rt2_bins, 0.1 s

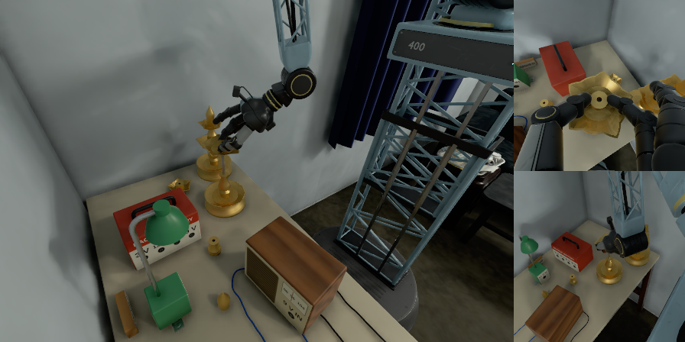R 517 -363 1022, 59 -42 -69, -54 -84 5, 25, tips 0 -26 176, 30 94 176, 0 23 177, -30 96 176. Camera 862 206 1415, -51 -61 -61, -78 62 4

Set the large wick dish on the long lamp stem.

0 128 128 117 128 128 128 238 128 128 128 128 128 128 128 128 128 128 128 128
